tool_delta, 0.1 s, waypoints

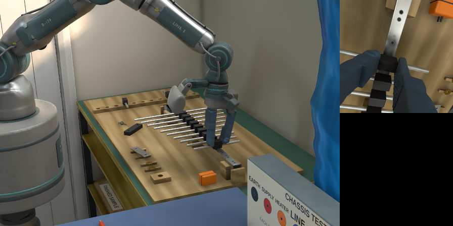R 94 622 1512, -10 99 -4, -94 -11 -33, 26. Base. Camera 707, -2 33 94, 100 5 0

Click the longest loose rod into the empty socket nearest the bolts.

R500500496500500500489 B501500500
